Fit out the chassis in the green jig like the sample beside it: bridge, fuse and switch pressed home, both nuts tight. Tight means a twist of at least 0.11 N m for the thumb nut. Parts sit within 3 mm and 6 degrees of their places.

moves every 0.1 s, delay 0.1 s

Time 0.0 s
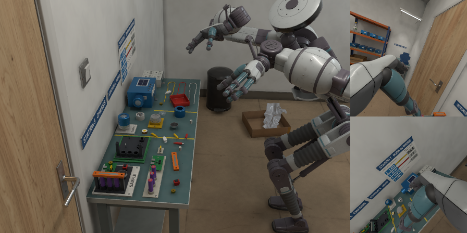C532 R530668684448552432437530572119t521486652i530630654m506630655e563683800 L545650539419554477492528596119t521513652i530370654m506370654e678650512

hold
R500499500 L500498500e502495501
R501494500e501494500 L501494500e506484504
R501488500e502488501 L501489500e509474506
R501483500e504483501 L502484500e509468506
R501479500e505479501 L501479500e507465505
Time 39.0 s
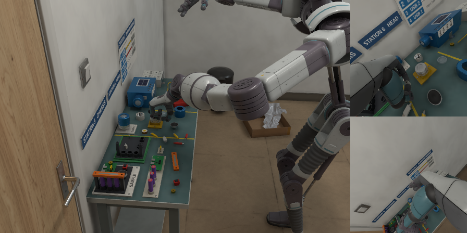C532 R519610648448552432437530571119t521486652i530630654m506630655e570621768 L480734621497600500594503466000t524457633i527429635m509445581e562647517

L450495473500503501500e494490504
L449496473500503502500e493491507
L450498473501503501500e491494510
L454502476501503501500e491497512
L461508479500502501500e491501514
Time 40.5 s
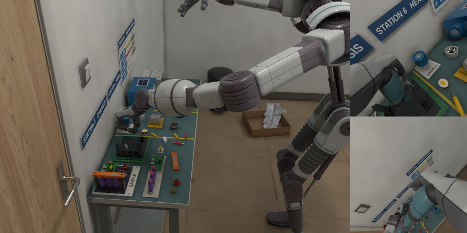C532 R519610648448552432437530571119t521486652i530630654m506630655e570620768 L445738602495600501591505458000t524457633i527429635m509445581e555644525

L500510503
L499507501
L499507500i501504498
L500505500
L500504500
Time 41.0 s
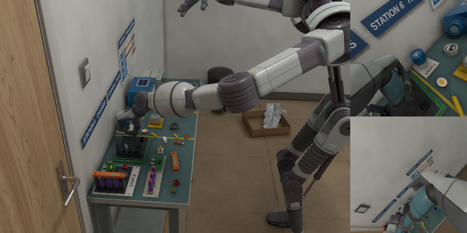C532 R519610648448552432437530571119t521486652i530630654m506630655e570620768 L445742603496600501591504458000t524457633i527429635m509445581e555646527

L500504499
hold
hold
L500500500
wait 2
L500506500
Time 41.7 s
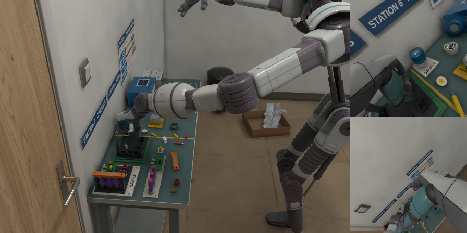C532 R519610648448552432437530571119t521486652i530630654m506630655e570620768 L445744603496600501591504458000t524457633i527430635m509445581e555647527

L500512500
L501515500
L500512500
L500509500
L500506500t501498500i500501499e499500502
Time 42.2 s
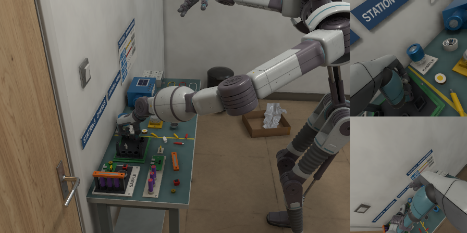C532 R519610648448552432437530571119t521486652i530630654m506630655e570621768 L445749603496600501591504458000t524456632i528432634m509445581e555650528

Lt500501501i500498501m500500501
Lt500503501i500497501
hold
Lt499504500i499497500
hold
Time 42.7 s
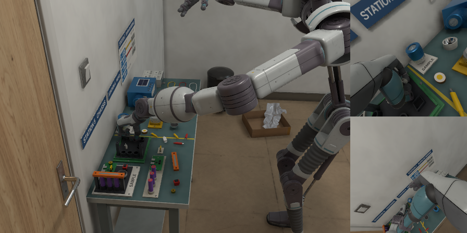C532 R519610648448552432437530571119t521486652i530630654m506630655e570621768 L445750603496600501591504458000t524456632i528429634m509445582e554650529

Lt499505500i499496500
Lt500507501i499494501m500501503
Lt500507501m500501507
Lt500506502i499495501m500500507
Lt501505502m500500506
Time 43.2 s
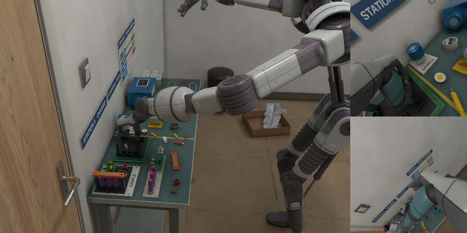C532 R519610648448552432437530571119t521486652i530630654m506630655e570621768 L445750603496600501591504458008t524463632i526423635m509446587e554650529

Lt501503501m500500505
Lt501502500i500501500
Lt501499499i501503499m500500499
Lt501498500i501504499m500501496
hold
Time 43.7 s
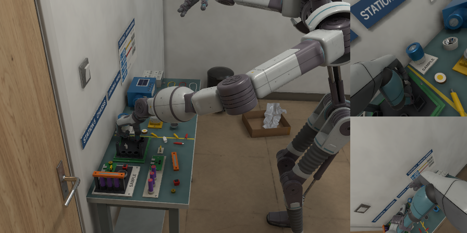C532 R519610648448552432437530571119t521486652i530630654m506630655e570621768 L445750603496600501591504458009t524463632i526422635m509446592e554650529

L500497500t501499500m500500496
L500491500t500501501i499497501m500499504
L502481498500499500500
L505473492500497500500
L510471485500496500500
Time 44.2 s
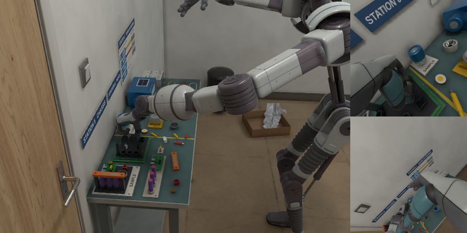C532 R519610648448552432437530571119t521486652i530630654m506630655e570621768 L446745602496600501591504459008t524462633i526422635m509446592e555648527

L515477478500495499500e514485474
L516484478500496499500e514487476
L512489483500497499500
L508494490500498499500
hold
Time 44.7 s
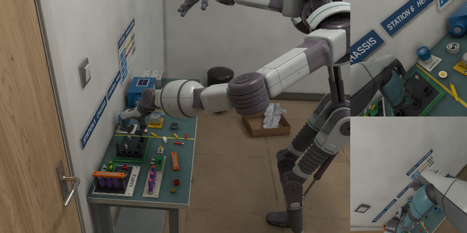C532 R520610648448552432437530571119t521486652i530630654m506630655e570620768 L452735593496600500594504465008t524462633i526421635m509446593e561642516

L501500499
hold
L500500499
hold
hold
Lt500501502i500498503m500500501
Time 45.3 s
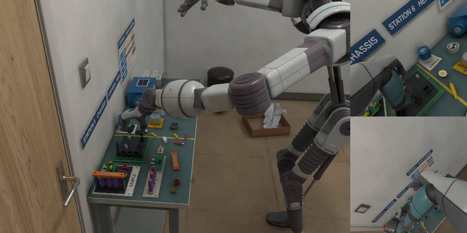C532 R519610648448552432437530571119t521486652i530630654m506630655e570620768 L453735592497600500594503466008t524462633i526421635m509446593e562642515

Lt501508510i498488513m499500512
Lt501525519i502470519m498483540
Lt498540517i503458514m499446556
Lt497540508i506468505m501430545
Lt499524501i507485500m502442519
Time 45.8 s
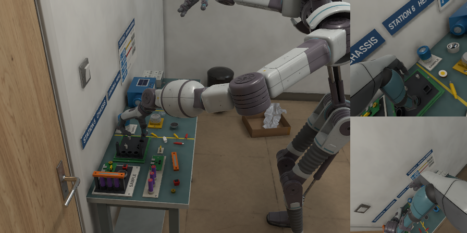C532 R519610648448552432437530571119t521486652i530630654m506630655e570620768 L453735592497600500594503466077t524495654i527382656m507413646e562642515

Lt499510498i505496499m502472502
Lt499504499i503496499m501490499
hold
hold
hold
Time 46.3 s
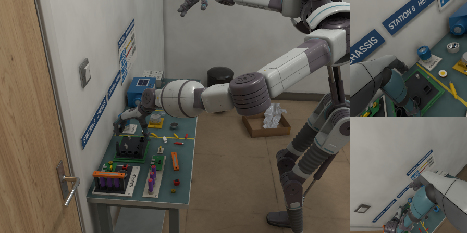C532 R519610648448552432437530571119t521486652i530630654m506630655e570620768 L453735592497600500594503466119t522513652i534371654m509370655e562642515

hold
Le502506499
L500500501e505517498
Le508526498
Le510529499
Le511529500
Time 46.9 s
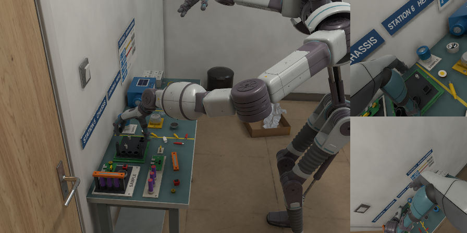C532 R519610648448552432437530571119t521486652i530630654m506630655e570621768 L453735593497600500594503466119t522514652i534370654m509370655e564647514

L500501500e510529501
Le510530502
L500501501e510530504
Le510529506
Le510530507
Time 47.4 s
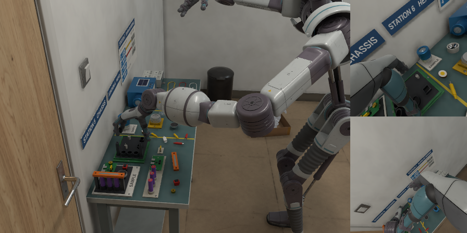C532 R519610648448552432437530571119t521486652i530630654m506630655e570621768 L453735592497600500594503466119t522514652i534370654m509370655e569662515

Le510531508
Le511531510
Le510530513
Le510530514
L501502501500500500500e510531516
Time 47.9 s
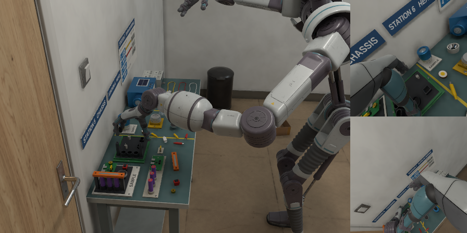C532 R519610648448552432437530571119t521486652i530630654m506630655e570620768 L453734592497600500594503466119t522514652i534370654m509370655e574677520

Le510531518
Le510530521
Le509530523
Le509529525
Le508528527
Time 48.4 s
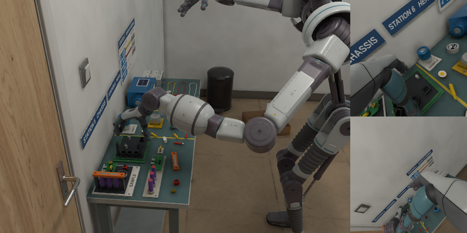C532 R519610648448552432437530571119t521486652i530630654m506630655e570621768 L453735592497600501594503466119t522514652i534370654m509370655e579692529

Le508527530
L500500501e507526532
Le506524534
Le504516525
hold
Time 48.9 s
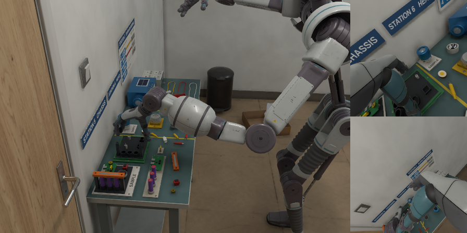C532 R519610648448552432437530571119t521486652i530630654m506630655e570621768 L453735592497600501594503466119t522514652i534370654m509370655e582706544

hold
hold
L502497497500499500500t500493502i500502501m500503500
L505493493500498500500t500490501i500506501m500506500
L510489487500497500500t500488501i500509501m500509500
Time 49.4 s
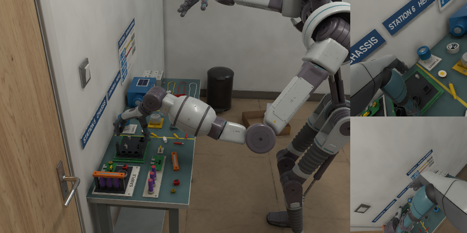C532 R519610648448552432437530571119t521486652i530630654m506630655e570621768 L453734592497600500594503467118t522510653i534372654m509371655e583707547

L513485482500496499500t500489500i500510500m500510500
L517481475500495499500t500490500i500510500m500511500
L519479471500495499500t499489500i500510500m500511500
L522481469499495499500t500489500i500510500m500511500
L522481467499495499500t500496500i500510500m500510500
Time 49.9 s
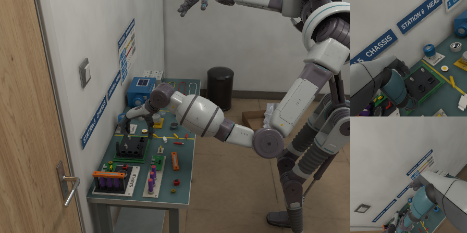C532 R519610648448552432437530571119t521486652i530630654m506630655e570621768 L462726581497600500596503474083t521492654i534389655m509388655e588708539

L524484466500494499500t500497500i500509500m500505500
L524487466500494499500t500498500i500503500m500505500
L525494465500494498500i500503500m500504500
L524502465500494498500t500497500m500504500
L521514469500495499500t500491499i500506499m500504499
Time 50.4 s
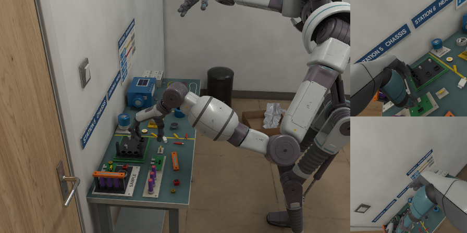C532 R519610648448552432437530571119t521486652i530630654m506630655e570621768 L474719564498600499599502484068t522487654i534399655m509398655e599707527

L517525475499495499500t500500499i500500499m500501500
L511529484t500501500i500499500
L505528491500498499500
L502522497500499500500
L501517500
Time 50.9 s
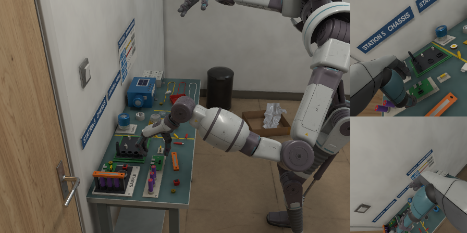C532 R519610648448552432437530571119t521486652i530630654m506630655e570621768 L480731554499600499599500490065t521485653i534399655m509399655e610710522

hold
L500503500
hold
hold
hold
L500511507
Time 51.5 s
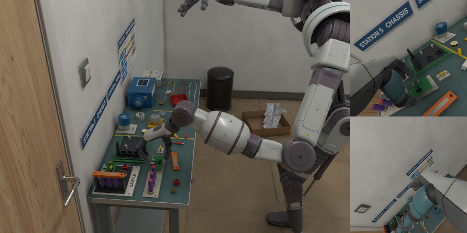C532 R519610648448552432437530571119t521486652i530630654m506630655e570621768 L481734554499600499600501490065t521485653i534399655m509399655e612711522

L501522513500499499500
L501527512
L500520505
L500514501
L501510500
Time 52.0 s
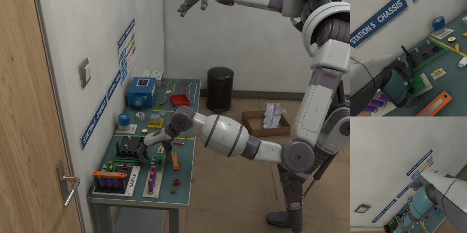C532 R519610648448552432437530571119t521486652i530630654m506630655e570620768 L481743558500600499600500491065t521485653i534400655m509399655e613714526

L500505500
L500503500
hold
hold
Lt500498500i500502500m500502500
Lt500495500i500505500m500505500
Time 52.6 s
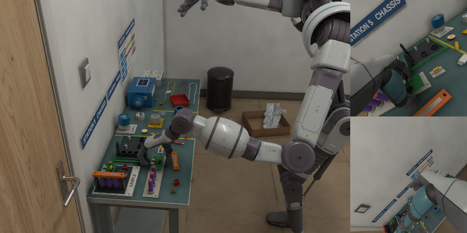C532 R519610648448552432437530571119t521486652i530630654m506630655e570621768 L481746558500600499600500491065t521485653i534400655m509399655e614715526

Lt500495500i500505500m500505500
Lt500495500i500505500m500505500
Lt500496500i500505500m500505500
Lt500496500i500505500m500505500
Lt500496500i500505500m500505500
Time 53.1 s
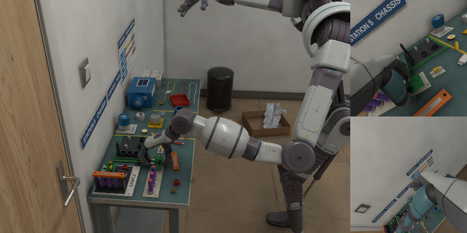C532 R519610648448552432437530571119t521486652i530630654m506630655e570621768 L481746558500600499600500491054t522479653i534406655m509406655e614715526

Lt500496500i500505500m500505500
Lt500498500i500501500m500501500
Lt500492499i500503499m500502499
Lt501487498i499505499m500505498
Lt501485498i499506499m500506498
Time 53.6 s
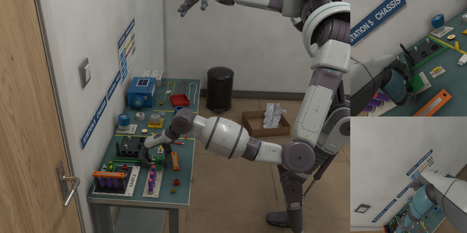C532 R519610648448552432437530571119t521486652i530630654m506630655e570621768 L481746558500600499600500491047t521477653i534410655m509410655e614715526

Lt501485497i499508499m500508498
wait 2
L500495500
L501490500
L503482500
L505477502
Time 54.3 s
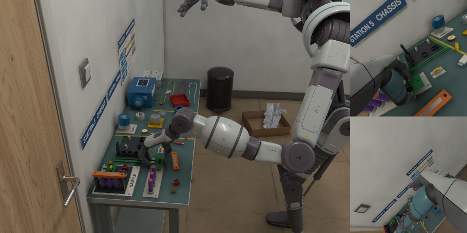C532 R519610648448552432437530571119t521486652i530630654m506630655e570621768 L481744558500600499600500491045t521476653i533411655m509410654e614714526

L502468508
L498461517
L487460527
L477466535
L468475539
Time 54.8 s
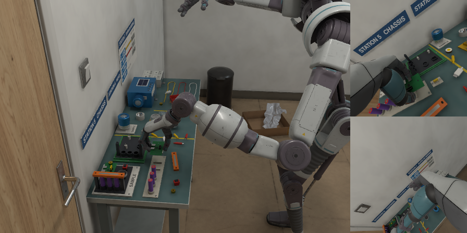C532 R520610648448552432437530571119t521486652i530630654m506630655e570620768 L480728564500600499600500491045t521476653i533411655m509410654e607712526

L464484540
L461492540
L459499539
L458508536
L458517532
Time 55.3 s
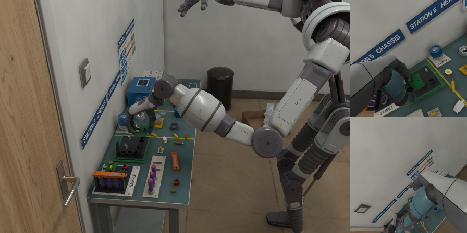C532 R519610648448552432437530572119t521486652i530630654m506630655e570620767 L462721583501600499600499491045t521476653i533411655m509410654e586708542

L463526525
L470530516
L482529508
L492523502
L498513499
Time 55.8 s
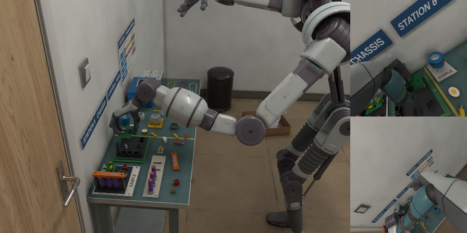C532 R519610648448552432437530572119t521486652i530630654m506630655e570620767 L445732595501600499600499491045t521476653i533411655m509410654e575704556

hold
hold
hold
hold
hold
